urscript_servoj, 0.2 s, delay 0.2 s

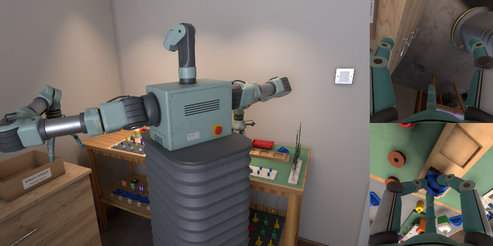R joints 103 88 -131 106 -119 74 58, 322 -529 856, 0 0 -100, -51 86 0, 26, tips 0 -17 144, 21 8 145, -21 8 145. L joints 65 79 -52 115 -136 130 -102, 374 438 1039, 0 0 -100, 0 -100 0, 142, tips 0 82 147, 71 -41 147, -71 -41 147. Torso joints 409. Base. Camera -761 478 1446, 83 -48 -30, -52 -86 -5
servoj([1.7946, 1.5445, -2.2781, 1.8449, -2.0691, 1.2966, 1.0099]) # right
rq_move(208) # right
set_thumb([0.000, -0.017, 0.144]) # right
set_index([0.021, 0.008, 0.145]) # right
set_middle([-0.021, 0.008, 0.145]) # right
servoj([1.1301, 1.3743, -0.9137, 2.0155, -2.3733, 2.2742, -1.7786]) # left
rq_move(0) # left
set_thumb([0.000, 0.082, 0.147]) # left
set_index([0.071, -0.041, 0.147]) # left
set_middle([-0.071, -0.041, 0.147]) # left
set_torso([0.409])
set_base([0.000, 0.000, 0.0000])

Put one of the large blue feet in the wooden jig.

servoj([1.7725, 1.5386, -2.2894, 1.8492, -2.0688, 1.2582, 1.0385]) # right
rq_move(235) # right
set_thumb([0.000, -0.017, 0.143]) # right
set_index([0.012, 0.007, 0.142]) # right
set_middle([-0.012, 0.007, 0.142]) # right
